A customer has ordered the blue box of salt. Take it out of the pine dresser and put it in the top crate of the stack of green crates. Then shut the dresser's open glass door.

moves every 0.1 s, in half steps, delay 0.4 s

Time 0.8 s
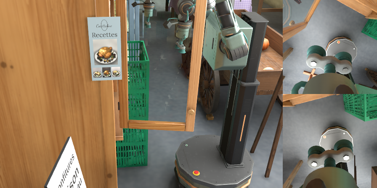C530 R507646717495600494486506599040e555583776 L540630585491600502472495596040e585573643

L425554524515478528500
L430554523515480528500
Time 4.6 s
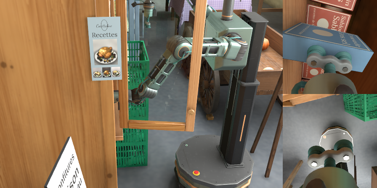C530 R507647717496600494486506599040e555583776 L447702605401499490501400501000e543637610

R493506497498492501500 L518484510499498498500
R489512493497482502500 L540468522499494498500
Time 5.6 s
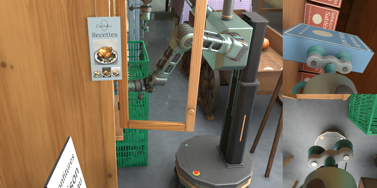C530 R502652714494599488460508591040e552586776 L466693616403501476499400502000e549623608

R485522488494466509500 L580512574488496503500e468516558
R484522486494466509500 L570512584488502503500
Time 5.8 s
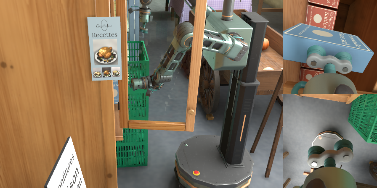C530 R501654713494599487452509587040e550587777 L474693620404500472499400503000e550621608

R485524488495466508500 L553512594487510501500
R485522488495468508500 L537510602486518500500
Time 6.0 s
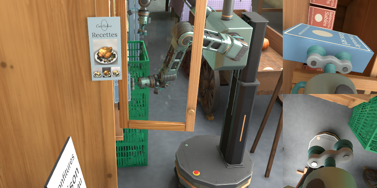C530 R499656712494599484441509580040e549588777 L483694626405498468500400506000e548621611

R487522487494468509500 L518508607485524498500
R487522487494466509500 L505506613485530498500
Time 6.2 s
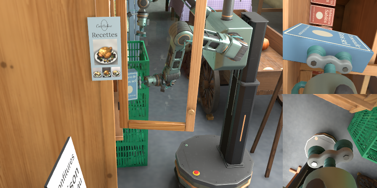C530 R497660710493598480429509570040e547590777 L494696636406496466500401511000e545622616

R488524489495466508500 L498506613485532498500
R487522487495466508500 L493506611486534497500
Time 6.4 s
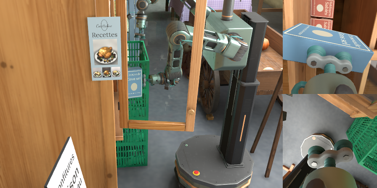C530 R495662708493597478420508560040e546591777 L499698646405495471500401516000e542624623

R489522486494468509500 L493506609485534495500
R490520488494470509500 L495504605486532497500
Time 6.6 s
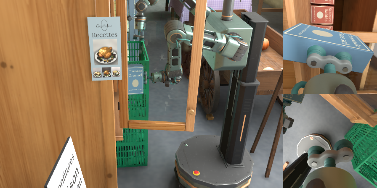C530 R494665707493597475414507550040e545592777 L501699657402495480500402521000e539626631

R493516493495476508500 L495502586489526498500e505490568
R496510493496484505500 L495500563492518498500e505492553
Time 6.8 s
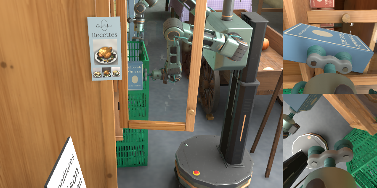C530 R492667706494596473408505539040e543594776 L500700669400496492502404527000e538626639

R500506496499492503500 L497498533496510500500e504496528
Le501500513
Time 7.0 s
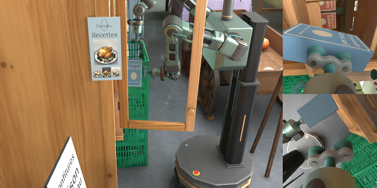C530 R491670704494595470404503527040e542595776 L500701680400498505503405531000e538625647

hold
L502496499
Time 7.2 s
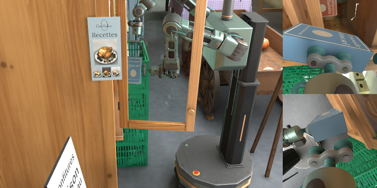C530 R490671703494595468402501519040e541596776 L499701688401500514504406534000e538624653

L501496502499500503500
hold
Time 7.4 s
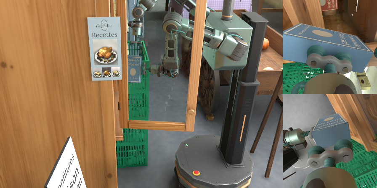C530 R490672703494595468401500517040e541597776 L499701691401501516505407536000e539623656

L500498500500500504500
R501498502 L500498500
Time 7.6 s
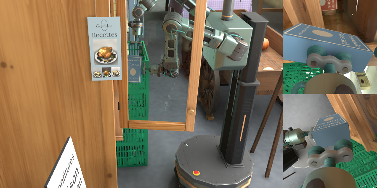C530 R490672703494595468401500517040e541597776 L499701691401501516505407535000e539623656

hold
hold
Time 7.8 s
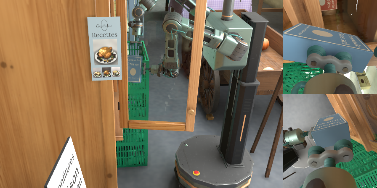C530 R490672703494595468401500517040e541597776 L499701691401501516505407536000e539623656

R501500502
hold
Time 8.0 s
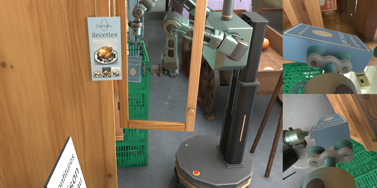C530 R490672703494595468402500517040e541597776 L499701691401500516506407536000e539623657

R498512497497498499460
R495536489
R492554484497498499500
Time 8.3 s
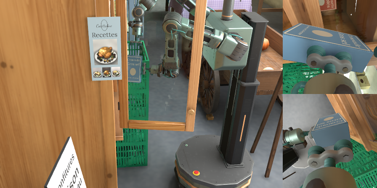C530 R490671703494595468402500517040e541597776 L499701691401500516506407536000e539623657

R492560479497498499500
R493550481497498499500
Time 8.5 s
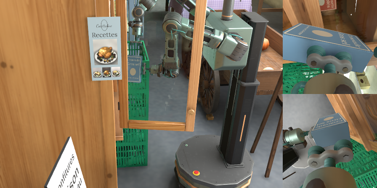C530 R490672703494595468401500517040e541597776 L499701691401500516506407536000e539623657

R497534488
R501518494
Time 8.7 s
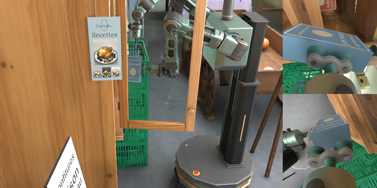C530 R489676702495594467401501516000e539599776 L499701691401500516506407536000e539623657

hold
R502504499
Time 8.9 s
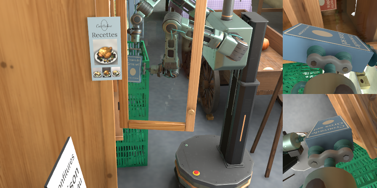C530 R488683699496594466401501515000e536602774 L499701691401500516506407536000e539623657

hold
hold
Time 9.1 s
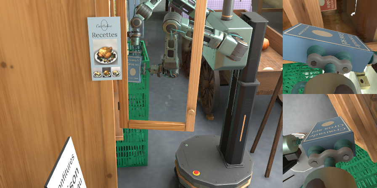C530 R488686698496594466401501515000e535605772 L499702691401500516506407536000e539623657

R501504497 L501496502500500500530
L501496502
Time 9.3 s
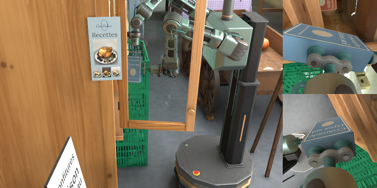C530 R488686699496594465401501515000e534605772 L499702691401500516506407536000e539623657

hold
hold
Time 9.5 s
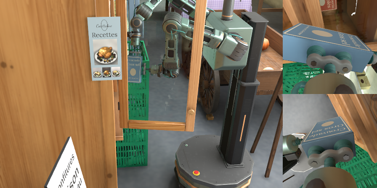C530 R488686698496594465401502515000e534605772 L499702691401500516506407536000e539623657

hold
hold
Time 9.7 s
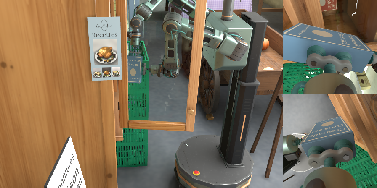C530 R488686698497594465401502515000e534605772 L499702691401501516505407536000e538623657

R501486513 L513498494502500499500
R501476535501502502500 L531496482503498493500
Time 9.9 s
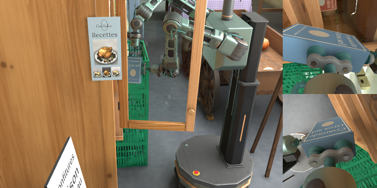C530 R488687698496594466401501515000e534606772 L499701691401500516506407536040e539623657

R501466561503502505500 L534506460505496485500
R499460584508504509500 L515530434508492476500
R498456598511504510500 L494548416513490468500
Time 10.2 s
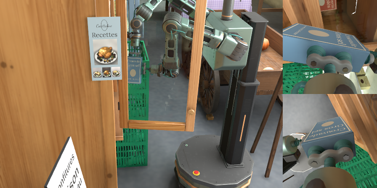C530 R488687698496594466401501515000e534606772 L499701691401500516506407536040e539623657

R498458601512506511500 L485558410514488465500
R498460601513506513500 L485558410514488465500
